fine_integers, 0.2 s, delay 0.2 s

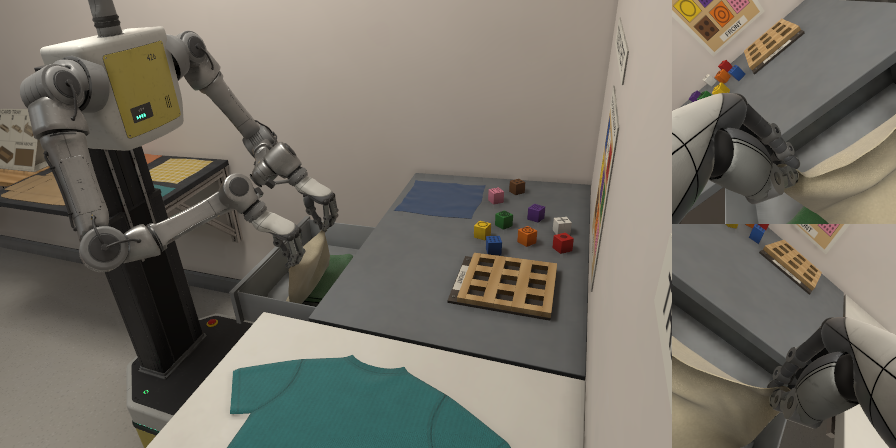R 545 -76 840, 5 0 -100, 100 4 5, 0, tips 18 47 133, 26 58 136, 6 58 135, -11 53 131. L 547 115 840, 5 0 -100, -100 4 -5, 0, tips 18 -47 133, 25 -59 136, 7 -58 135, -11 -54 131. Base. Camera 1180 -1021 1528, -41 78 -47, 91 41 -11
54549,-7616,84028,21543,22408,519,0,1815,4731,13256,2598,5825,13556,609,5807,13451,-1097,5312,13098,54719,11521,83987,-21561,22363,-556,0,1813,-4729,13271,2514,-5938,13587,655,-5811,13474,-1140,-5367,13108,0,0,0

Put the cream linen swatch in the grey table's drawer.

58304,-7607,80947,21525,22387,602,0,1911,5911,12755,2334,4790,13141,598,5427,13270,-1100,5390,13090,58421,11483,80789,-21549,22353,-633,0,1911,-5921,12775,2298,-4912,13174,634,-5416,13280,-1141,-5363,13109,1,-10,-4
